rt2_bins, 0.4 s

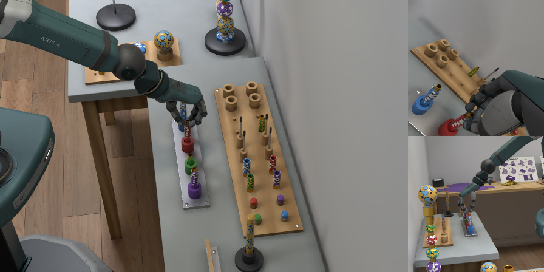R 477 206 96, 0 0 -100, 91 42 0, 8, tips 14 37 124, 24 61 126, 6 59 126. Base. Camera 835 -831 1210, -20 65 -73, 96 27 -2

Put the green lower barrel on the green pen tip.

0 128 128 131 128 128 128 201 128 125 128 128 129 128 128 130 128 128 128 128
